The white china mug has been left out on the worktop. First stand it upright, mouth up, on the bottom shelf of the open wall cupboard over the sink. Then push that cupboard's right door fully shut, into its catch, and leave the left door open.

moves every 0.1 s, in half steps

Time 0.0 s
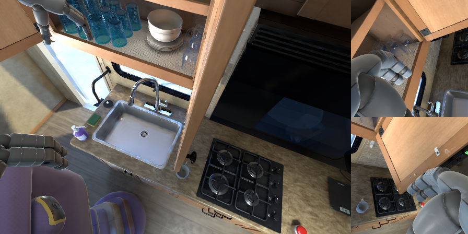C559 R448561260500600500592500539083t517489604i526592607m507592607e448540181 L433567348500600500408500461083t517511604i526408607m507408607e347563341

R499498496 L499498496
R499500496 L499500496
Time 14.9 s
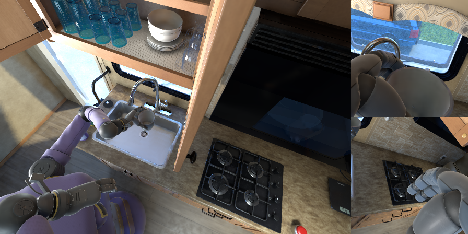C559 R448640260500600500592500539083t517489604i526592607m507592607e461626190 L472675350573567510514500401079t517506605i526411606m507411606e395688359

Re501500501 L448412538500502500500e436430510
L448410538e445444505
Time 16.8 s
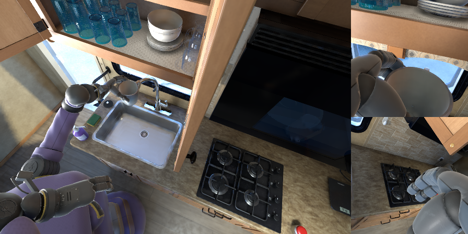C559 R448629260501600501592499539083t517489604i526592607m507592607e461618190 L456638362573567509512500401079t517505605i526410605m507410605e384667359

R500448497e494458503 L499444496e509458495
R499454496e496460501 L499452496e504460496
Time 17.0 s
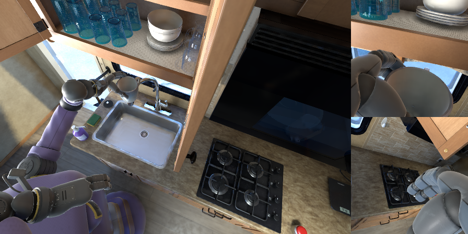C559 R448624260501600501592499539083t517489604i526592607m507592607e460613190 L456632362573567509511500401079t517505605i526410605m507410605e385662359

R497458497e499462501 L499458496e503464497
R499458496e500462503 L499456496e503464497
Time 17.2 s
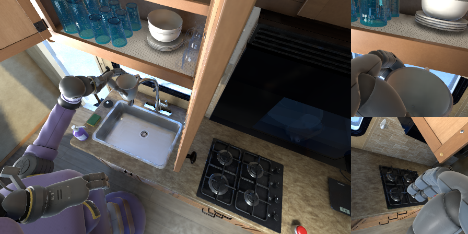C559 R448619260501600501592499539083t517489604i526592607m507592607e460609190 L456628362573567509512500401079t517505605i526410605m507410605e385658359

R499456496e499462501 L499452496e503462497
R499458496e500462500 L499456496e503464497
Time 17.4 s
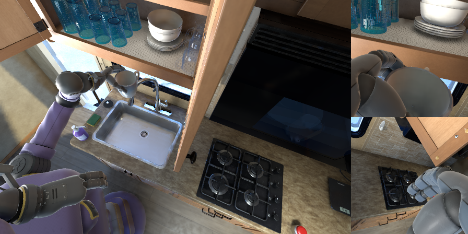C559 R448615260501600501592499539083t517489604i526592607m507592607e459605190 L456624363573567509512500401079t517505605i526410605m507410605e386654358

R499458496e501462501 L497456494e501464499
R499458496e501462501 L497454494e501462499
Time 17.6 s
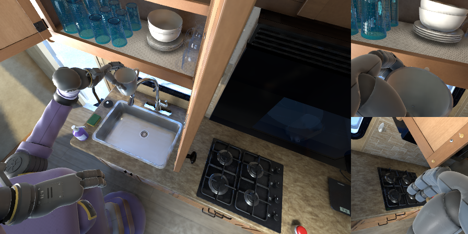C559 R448610260500600501592499539083t517489604i526592607m507592607e459601190 L456619362573567509511500401079t517505605i526410605m507410605e386650358

R499458496e500460500 L497454497e503462497
R499456496e499460501 L499454496e503462497
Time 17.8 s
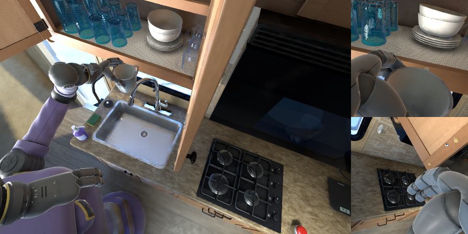C559 R448606260501600501592499539083t517489604i526592607m507592607e459596190 L456615363573567509512500401079t517505605i526410605m507410605e386645358

R499456496e499460501 L499452496e503460497
R499458496e501462501 L499456496e501462499
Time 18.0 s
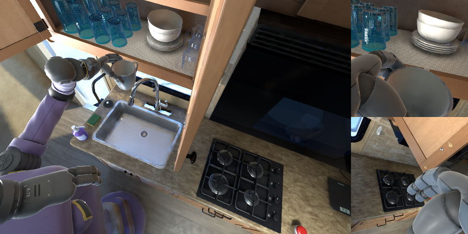C559 R448601260501600501592499539083t517489604i526592607m507592607e459592190 L456610363573567509512500401079t517505605i526410605m507410605e386641358

R499458496e501462501 L499456496e501462499
R499460496e501462501 L497458494e501464499
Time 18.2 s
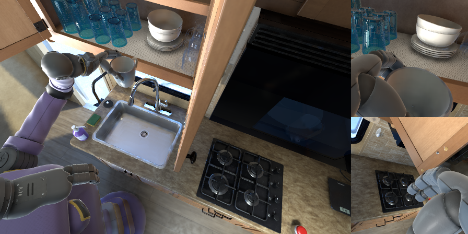C559 R448597260501600501592499539083t517489604i526592607m507592607e459588190 L456606363573567509512500401079t517505605i526410605m507410605e386637357

R499466496e504464502 L497462494e497466500
R499476496e507472502 L497474497e496476501
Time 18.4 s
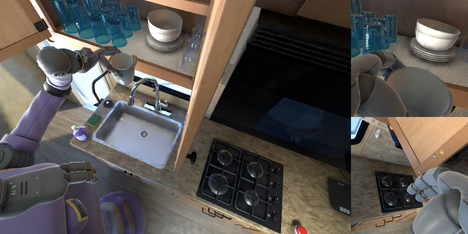C559 R448594260501600501592499539083t517489604i526592607m507592607e459584190 L456603363573567509512500401079t517505605i526410605m507410605e386633357

L497486497e499490501
Le500498500
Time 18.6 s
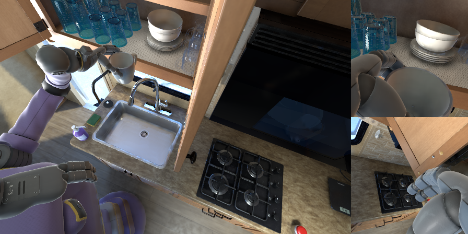C559 R448594260501600501592499539083t517489604i526592607m507592607e460582190 L456603363573567509512500401079t517505605i526410605m507410605e385632358

hold
Lt503474501i500519500
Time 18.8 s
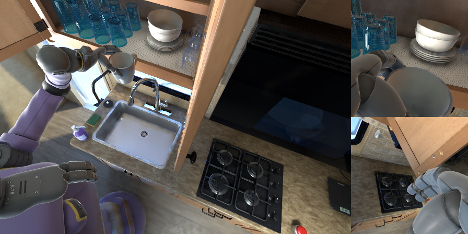C559 R448594260501600501592499539083t517489604i526592607m507592607e460582190 L456603363573567509512500401079t517505605i526410605m507410605e385632358

hold
L497492494
L500488497500494500500
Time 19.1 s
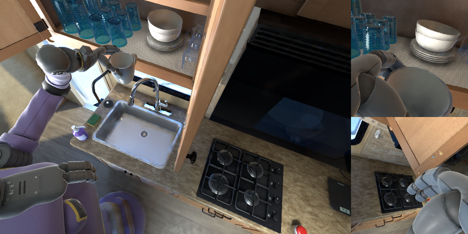C559 R448593260501600501592499539083t517489604i526592607m507592607e460582190 L456602363573567509512500401079t517505605i526410605m507410605e385632358

L500482503501486499500
L500472506501476499500
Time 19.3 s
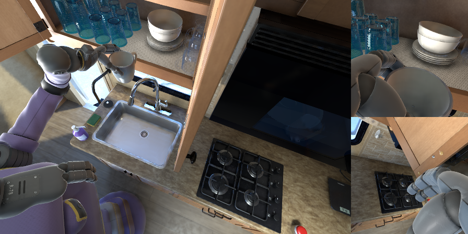C559 R448593260501600501592499539083t517489604i526592607m507592607e460582190 L457601364573567512516500401079t517505605i526410605m507410605e385629357

L500464511500470497500
L499464517502466496500
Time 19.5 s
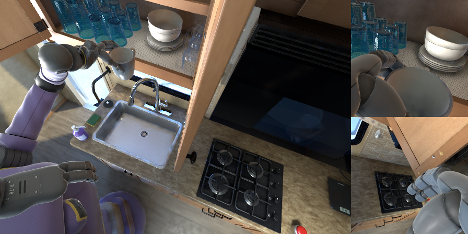C559 R448593260501600501592499539083t517489604i526592607m507592607e460582190 L457598366572567520527500404079t517505605i526410605m507410605e384622356

L501470521503464497500
L506480530503462497500
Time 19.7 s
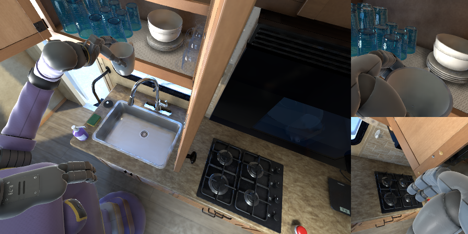C559 R448593260501600501592499539083t517489604i526592607m507592607e460582190 L457595369569566530540501408079t517505605i526410605m507410605e383615354

L510488537500462497500
L513494540500462497500
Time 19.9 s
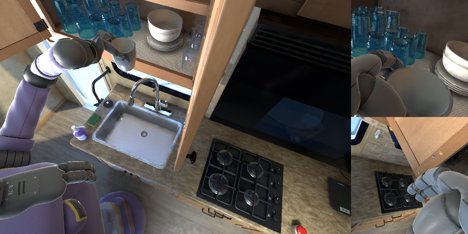C559 R448593260501600501592499539083t517489604i526592607m507592607e460582190 L458595373564566540553500415079t517505605i526410605m507410605e385611352

L510496540503462497500
L510496540503464497500
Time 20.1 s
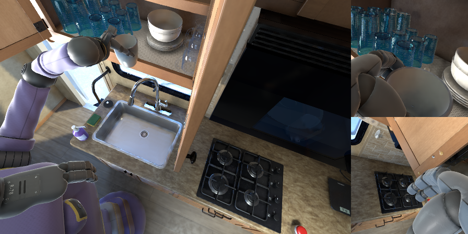C559 R448593260501600501592499539083t517489604i526592607m507592607e460582190 L459595379558565549564500423079t517505605i526410605m507410605e387607349

L511494539503464497500
L514496542501464499500e546478468
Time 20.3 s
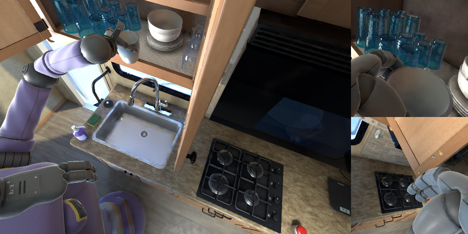C559 R448593260501600501592499539083t517489604i526592607m507592607e460582190 L460595384552564557574500433079t517505605i526410605m507410605e391605347

L515496543501466499500
L519498550500474497500
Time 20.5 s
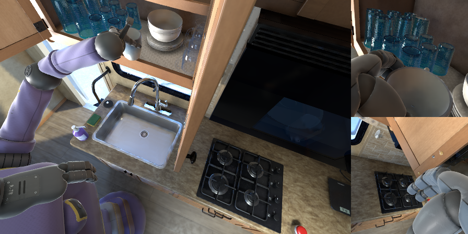C559 R448593260501600501592499539083t517489604i526592607m507592607e460582190 L462595390544564563582500443079t517505605i526410605m507410605e397603343

L525504556501480499500
L521510552501486499500
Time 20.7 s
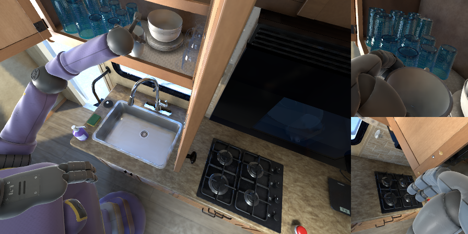C559 R448593260501600501592499539083t517489604i526592607m507592607e460582190 L465596396539563567586499450079t517505605i526410605m507410605e403604340

L514514536501492499500
L508516517501496499500
